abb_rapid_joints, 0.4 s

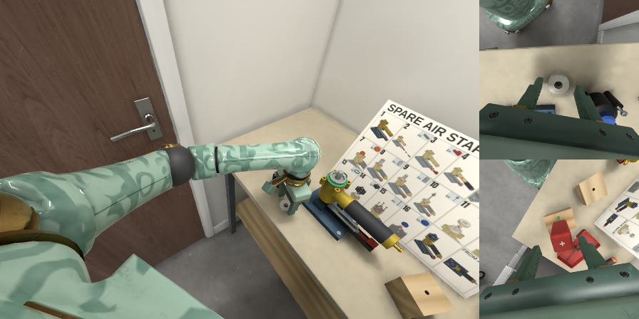R joints 114 91 -97 134 -124 122 -110, 308 -378 256, -1 0 -100, 93 37 0, 66. L joints 60 16 -70 81 92 -113 50, 487 73 28, -1 0 -100, 70 71 0, 56. Torso joints 354. Base. Camera 130 39 571, 60 33 -73, 49 -87 0
T_ROB_R: MoveAbsJ [114.1,90.9,-96.5,133.9,-123.9,122.0,-110.5], vmax, fine, tool0;
T_ROB_R: g_MoveTo 66.4;
T_ROB_L: MoveAbsJ [60.4,16.4,-69.9,80.9,92.2,-112.7,49.8], vmax, fine, tool0;
T_ROB_L: g_MoveTo 56.3;
Set_torso [354.3];
Set_base [0.0,0.0,0.0];

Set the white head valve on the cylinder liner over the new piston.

T_ROB_L: MoveAbsJ [59.2,16.0,-69.9,79.6,89.9,-110.7,48.1], vmax, fine, tool0;
